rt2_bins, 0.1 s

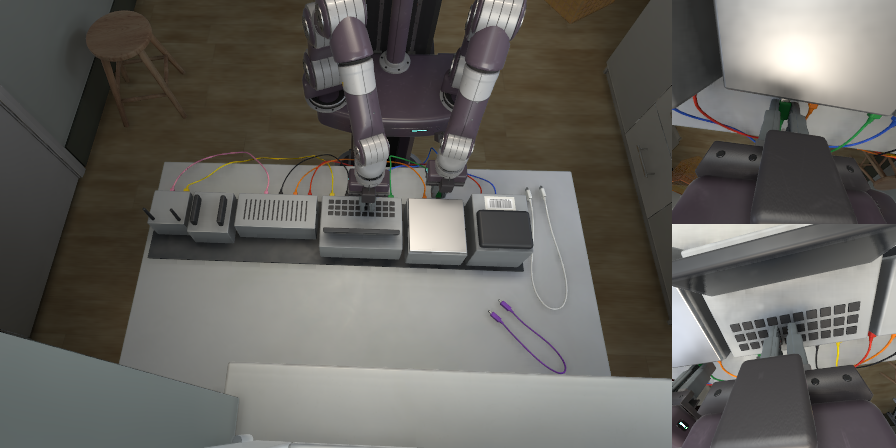R 392 -70 95, 11 0 -99, 0 -100 0, 13. L 322 123 47, 0 0 -100, 0 -100 0, 15. Base. Camera 914 -105 1139, -41 -4 -91, -5 100 -2

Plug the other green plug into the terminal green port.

0 128 128 128 128 128 128 222 131 129 128 128 128 128 237 128 128 128
